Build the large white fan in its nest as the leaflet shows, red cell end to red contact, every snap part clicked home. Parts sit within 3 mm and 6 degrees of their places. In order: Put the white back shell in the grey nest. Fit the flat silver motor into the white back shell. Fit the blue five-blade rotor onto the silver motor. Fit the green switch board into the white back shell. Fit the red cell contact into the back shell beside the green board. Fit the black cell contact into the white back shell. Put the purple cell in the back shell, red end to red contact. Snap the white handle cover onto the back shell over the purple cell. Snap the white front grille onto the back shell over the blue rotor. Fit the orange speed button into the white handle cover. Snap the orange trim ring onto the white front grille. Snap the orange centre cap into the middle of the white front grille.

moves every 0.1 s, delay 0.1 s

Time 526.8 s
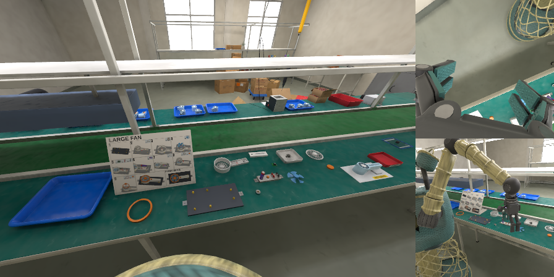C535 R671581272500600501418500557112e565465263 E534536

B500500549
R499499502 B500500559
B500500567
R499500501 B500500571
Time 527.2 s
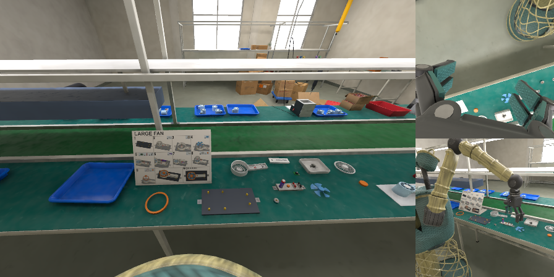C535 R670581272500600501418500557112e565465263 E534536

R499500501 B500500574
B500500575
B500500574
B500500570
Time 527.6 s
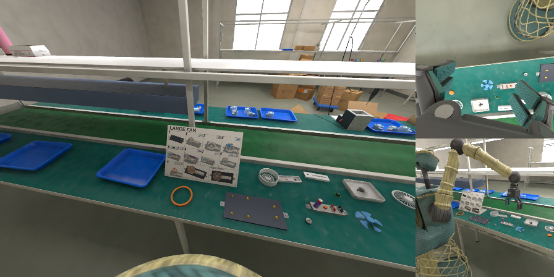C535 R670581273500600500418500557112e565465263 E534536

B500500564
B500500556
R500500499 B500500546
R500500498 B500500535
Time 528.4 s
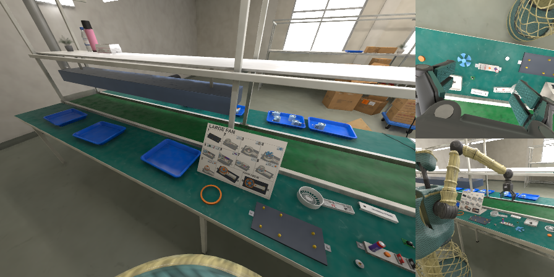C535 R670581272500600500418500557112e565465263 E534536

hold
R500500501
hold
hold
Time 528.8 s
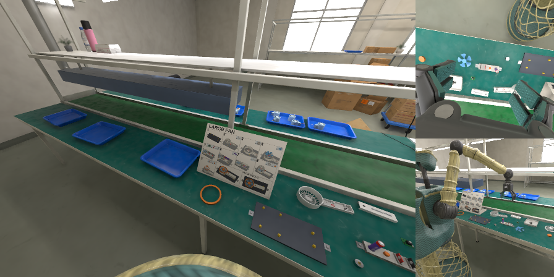C535 R671581272500600500418500557112e565465263 E534536

hold
hold
E493500
E472500
E440500
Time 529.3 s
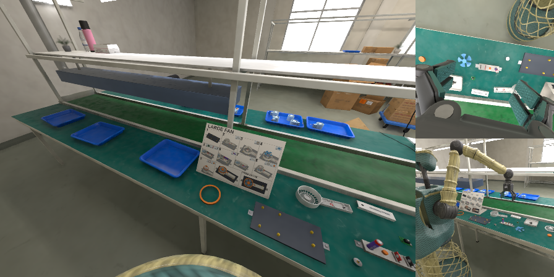C535 R669581278500600500416500554112e564465265 E532536

E407500
E384500
E378500
E389500
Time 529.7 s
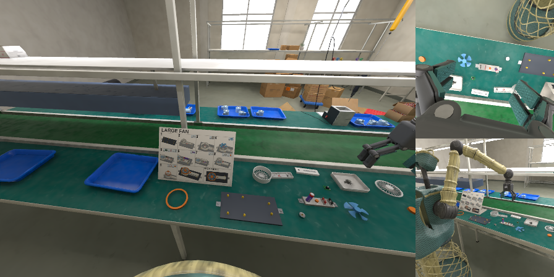C535 R631581345500600500401500512112e541465288 E507536

E416500
E450500
hold
hold
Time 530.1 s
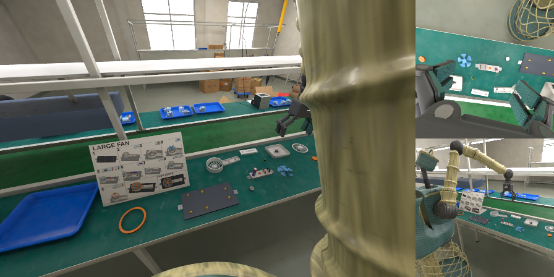C535 R592581376500600500401500483112e522465296 E490536

hold
hold
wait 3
R499502500499499500500
R497506500498498500500
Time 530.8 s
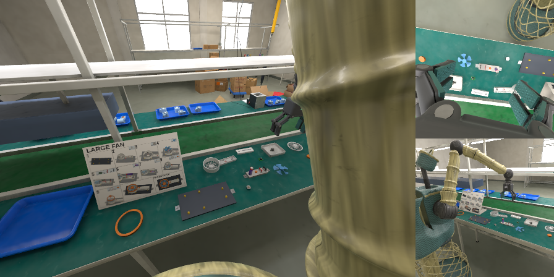C535 R590581377500600500402500482112e522465297 E490536

R494511501497496500500e506501506
R491515501495494501500e510501508
R489519501493493501500e511503512
R486525501492491501500e513505515
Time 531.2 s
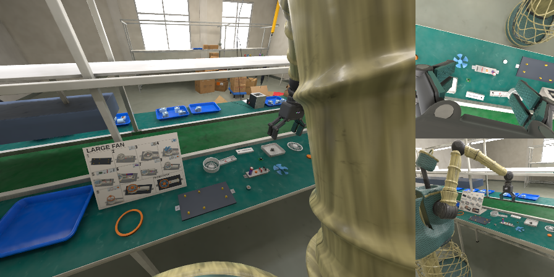C535 R587588378499600492403497474112e525466301 E490536

R482529501491489501500e516506517
R480531501490487501500e518507520
R478533500489485502500e521508522
R476535500489483503500e524510524
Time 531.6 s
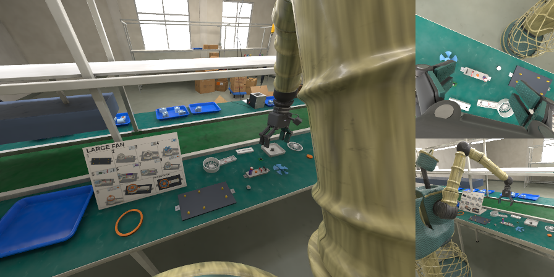C535 R578601378501597477411490456112e532469309 E490536

R475536499489482504500e526512525
R473536498489481504500e528513526
R472535498490480504500e531514525
R472533497491480505500e533516525
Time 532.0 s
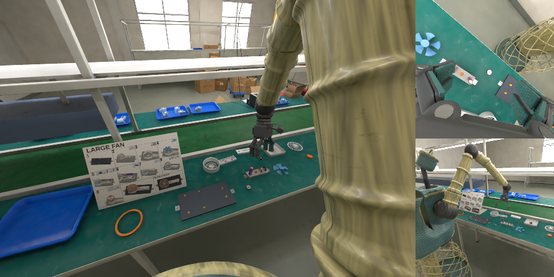C535 R566618377505592462428477435112e544475321 E490536

R473531497491479506500e534518525
R473528498492479507500e536519524
R473526499494479507500e537521522
R474523500496479508500e537522521
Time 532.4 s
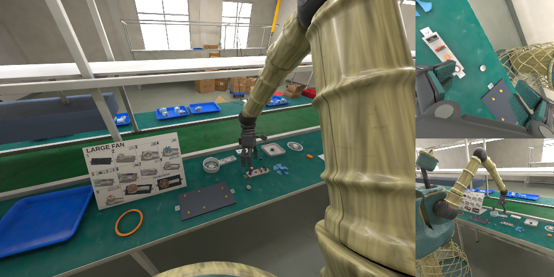C535 R555630376511588453455462419112e559484331 E490536

R474520502497479508500e538523520
R474517506499480508500e539524519
R475514509501481509500e539526516
R476510511502482509500e539526514
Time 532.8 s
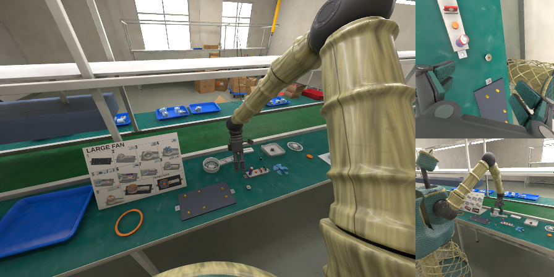C535 R543638379515588455487457411112e575495340 E490536

R477507513504483509500e538527512
R478503517505484509500e537527510
R481500519506486508500e536527508
R483497521508488508500e535526506
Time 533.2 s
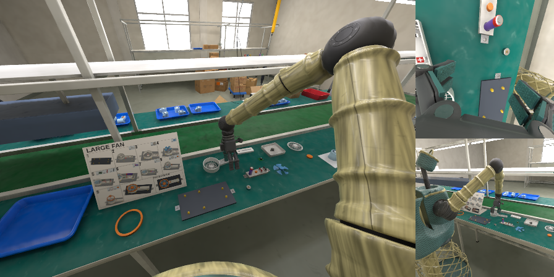C535 R534640386514593465514463408112e590506345 E490536

R486495522508489508500e534525504
R489492523509490507500e531524503
R491491523509492506500e529523501
R493490522509494505500e527522500
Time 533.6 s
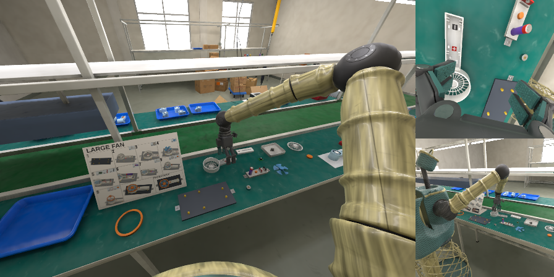C535 R529637397508597479532477408112e604517346 E490536

R496489522509495505500e525520499
R498488521509495505500e523517498
R500488519508496504500e520515497
R501489516507498503500e516513497
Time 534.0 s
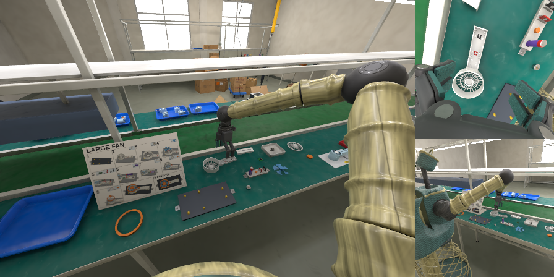C535 R528632406503600492540491409112e613525346 E490536

R501490514506498502500e513511498
R502491512505499502500e511509498
R502494509503499501500e509507498
R501496505502499501500e505505499
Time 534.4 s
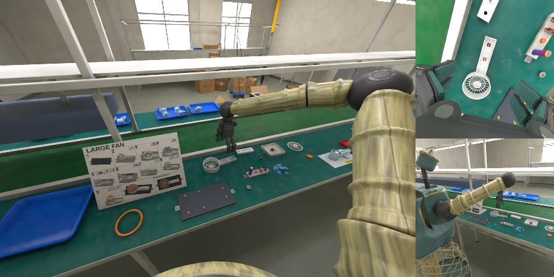C535 R529628411500600499542499409112e618529345 E490536

R500498502e502501499
R499499500501500500500e501500500
hold
hold
